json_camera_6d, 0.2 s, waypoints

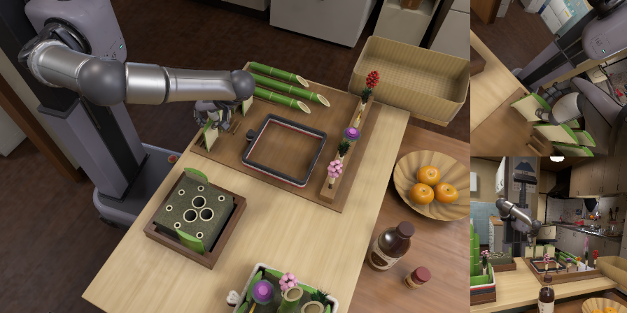R -73 -88 971, 4 56 83, -89 -36 28, 19, tips 13 24 104, 20 55 105, 6 55 105, -9 34 55. Base. Camera 851, -4 -56 -83
{"arm": {"position": [-0.073, -0.088, 0.971], "rotation": [-0.453, 0.751, -0.480, -0.891, -0.356, 0.282], "gripper": 0.019, "thumb": [0.013, 0.024, 0.104], "index": [0.020, 0.055, 0.105], "middle": [0.006, 0.055, 0.105], "ring": [-0.009, 0.034, 0.055]}, "base": [0.000, 0.000, 0.000]}

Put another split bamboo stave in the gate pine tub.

{"arm": {"position": [-0.073, -0.088, 0.971], "rotation": [-0.452, 0.751, -0.481, -0.891, -0.356, 0.283], "gripper": 0.013, "thumb": [0.013, 0.027, 0.104], "index": [0.020, 0.051, 0.105], "middle": [0.006, 0.051, 0.105], "ring": [-0.009, 0.034, 0.055]}, "base": [0.000, 0.000, 0.000]}
